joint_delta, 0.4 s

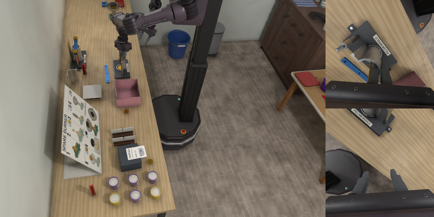R joints 44 66 -110 127 -6 -55 52, 282 -175 931, 36 8 -93, 75 -62 24, 50. L joints 71 5 -109 73 -71 -14 -144, 420 11 917, -2 11 -99, -82 56 8, 5. Torso joints 928. Base. Camera 337 1440 2105, -10 -63 -77, -99 6 9

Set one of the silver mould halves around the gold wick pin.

R500498501499498499502500 L493534497522541495474496 B500500500
